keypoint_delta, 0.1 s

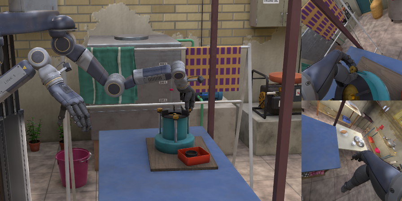R -253 403 1226, 0 100 0, 88 0 -47, 96, tips 15 -12 123, 21 106 124, 4 106 125, -13 107 122, -28 104 102. L 184 534 1862, 0 100 0, -43 0 -90, 19, tips 15 -27 124, 24 -60 126, 6 -62 125, -9 -40 66, -21 -39 59. Base. Camera 735, 0 26 97, 100 1 0

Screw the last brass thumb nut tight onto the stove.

R499500500501500500501500500 L499501499498499522501499480t501488497i499506497m500506498r500500498l500500498 B500500500
